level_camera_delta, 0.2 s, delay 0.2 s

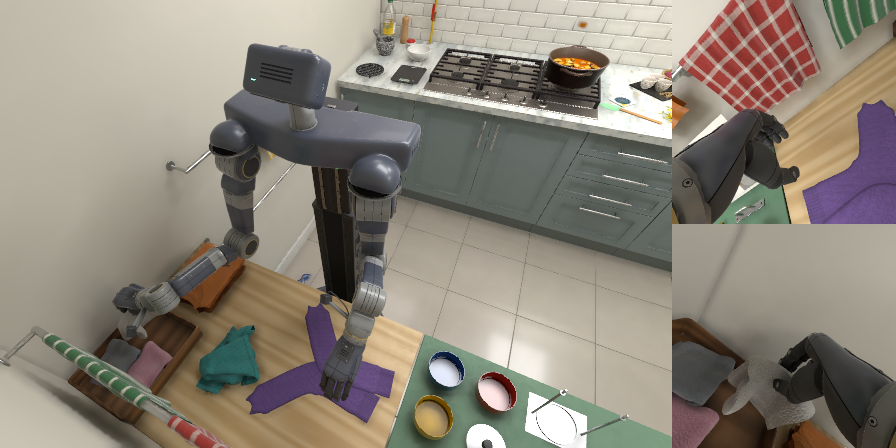R -709 952 507, -39 91 11, -87 -41 27, 6, tips 15 34 124, 22 55 126, 5 55 127, -13 49 122, -28 49 110. L -54 896 273, -10 98 -15, 50 18 85, 47, tips 15 -16 125, 21 -78 125, 4 -78 125, -13 -78 122, -28 -80 109. Base. Camera 1899, -4 75 66, 100 6 0

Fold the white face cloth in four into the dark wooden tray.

R508470494500482500494t502523492i498486494m500490495r500499499l500500500 L500500500500500500499t500501500i500500500m500500500r500501499l499501500 B500500500
